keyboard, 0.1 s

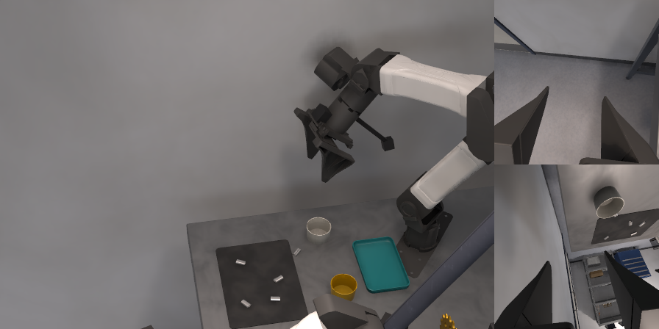R 145 1137 1210, -59 77 -24, 31 -6 -95, 75. L -188 1146 707, -45 69 56, 89 39 24, 75. Camera 2112, 0 68 73, 100 0 0

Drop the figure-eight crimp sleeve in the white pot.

R> x4
